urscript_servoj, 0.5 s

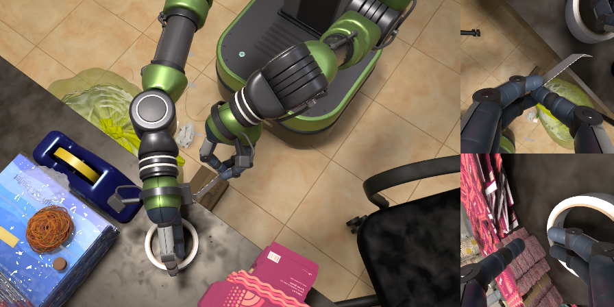R joints -24 47 42 86 -20 94, 822 192 56, 53 52 -67, -48 -47 -74, 26, tips 0 -22 146, 12 20 146, -12 21 146. L joints -2 17 110 25 -80 131, 646 166 58, 35 7 -93, 60 -78 17, 0, tips 0 1 144, 12 -3 146, -12 -4 146. Torso joints 433. Camera 842 321 836, -27 -20 -94, -60 80 1
servoj([-0.4236, 0.8242, 0.7352, 1.4962, -0.3478, 1.6341]) # right
rq_move(203) # right
set_thumb([0.000, -0.022, 0.146]) # right
set_index([0.012, 0.020, 0.146]) # right
set_middle([-0.012, 0.021, 0.146]) # right
servoj([-0.0378, 0.2966, 1.9283, 0.4399, -1.3973, 2.2889]) # left
rq_move(255) # left
set_thumb([0.000, 0.001, 0.144]) # left
set_index([0.012, -0.003, 0.146]) # left
set_middle([-0.012, -0.004, 0.146]) # left
set_torso([0.433])

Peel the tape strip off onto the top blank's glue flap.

servoj([-0.4463, 0.6466, 1.3141, 0.6823, -0.5266, 2.5166]) # right
rq_move(201) # right
set_index([0.012, 0.020, 0.147]) # right
set_middle([-0.012, 0.022, 0.147]) # right
servoj([-0.0979, 0.2109, 2.1920, 0.1225, -1.5977, 1.6717]) # left
set_thumb([0.000, -0.008, 0.139]) # left
set_index([0.012, 0.005, 0.142]) # left
set_middle([-0.012, 0.004, 0.142]) # left
